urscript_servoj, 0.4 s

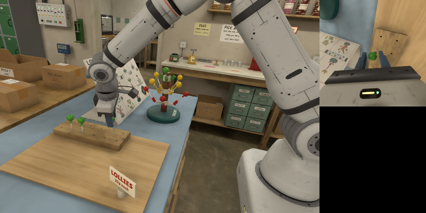R joints -2 35 99 -28 44 5, 637 -54 84, 10 -33 -94, -27 90 -34, 37. Torso joints 527. Base. Camera 322 466 421, 23 -88 -42, -95 -29 8
servoj([-0.0347, 0.6127, 1.7220, -0.4925, 0.7728, 0.0937])
rq_move(169)
set_torso([0.527])
set_base([0.000, 0.000, 0.0000])

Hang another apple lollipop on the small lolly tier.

rq_move(255)
set_base([0.000, 0.000, 0.0001])
